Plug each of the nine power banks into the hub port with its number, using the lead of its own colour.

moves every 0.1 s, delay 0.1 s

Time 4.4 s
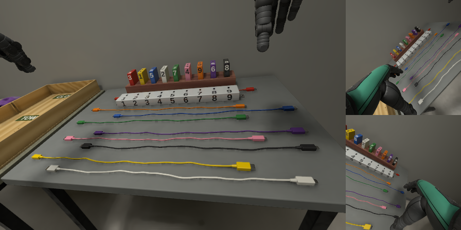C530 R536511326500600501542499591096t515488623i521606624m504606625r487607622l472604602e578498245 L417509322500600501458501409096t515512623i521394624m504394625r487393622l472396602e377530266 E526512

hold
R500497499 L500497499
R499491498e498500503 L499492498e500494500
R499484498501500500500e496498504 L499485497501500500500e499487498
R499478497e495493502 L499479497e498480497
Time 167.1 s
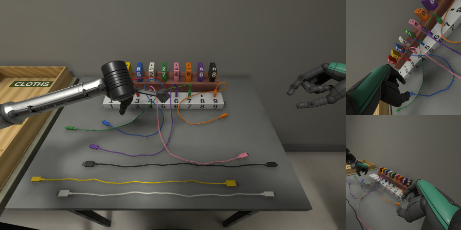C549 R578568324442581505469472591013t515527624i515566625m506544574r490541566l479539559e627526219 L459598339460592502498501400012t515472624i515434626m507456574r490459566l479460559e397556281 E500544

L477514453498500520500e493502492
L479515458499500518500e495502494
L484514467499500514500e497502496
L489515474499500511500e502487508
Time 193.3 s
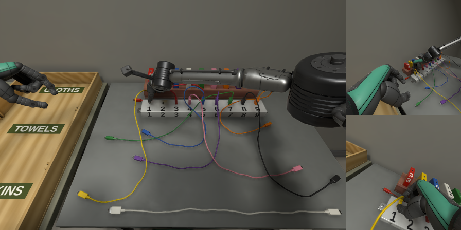C549 R478610371473596504504497600004t516534625i516561626m507545563r490543556l478542550e561542300 L424569327558582503465527410013t515473624i515434625m506456574r490460566l479461560e371526223 E500544

hold
R501503500
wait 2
R502505500500497500500t502529487i505471486l501500501
R502507500500495500500t503535483i506465482
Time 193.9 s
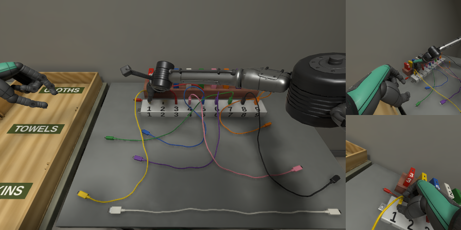C549 R478610371473596504504497600004t516534625i516561626m507545563r490543556l478542550e561543300 L424569327558582503465527410013t515473624i515434625m506456574r490460566l479461560e371526223 E500544

R502509500499496500500t503535482i507465481
R502511499499498500500
R501513499i507464481
R501515499e496503500
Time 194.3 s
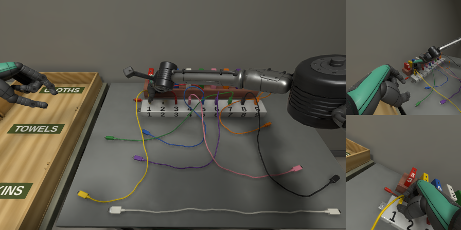C548 R479611372471596503499497600002t517535624i515561626m507545563r490543556l478542551e562543301 L424568327558582503465527410013t515473624i515434625m506456574r490460566l479461560e371526223 E500544

hold
hold
hold
R501507500t501526489i505471487
R501504500t500509497i501490497
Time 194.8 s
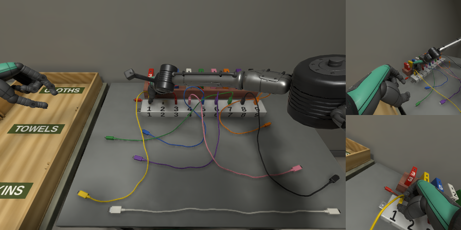C548 R479612372471596503499496600002t517535624i516561626m507545563r490543556l478542551e562543301 L424569328558582503465528410013t515473624i515434625m506456574r490460566l479461560e371526224 E500544

R500502500t500499500i500501500
R500498500t500499500
R502492500t500499500i500502500
R504482500t500499500i500502500
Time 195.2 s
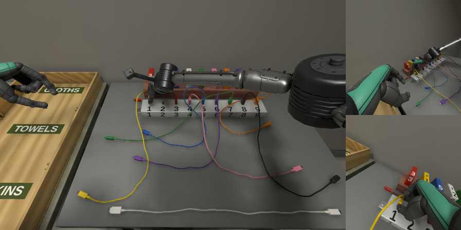C549 R479612371472596502499497600006t517533624i516563626m507545563r490543556l478542551e562543300 L424569327558582503465527410013t515473624i515434625m506456574r490460566l479461560e371526223 E500544

R507467499t499495499i499505499m500500502r500499501l500499501
R511455498t499495500i500503499m500498504r500499502l500498504e518475500
R515451491500498500500t499496500m500499507r500498506l500499503e526472497
R519455482501497501500t499499501m500500504r500499504l501499506e534475493
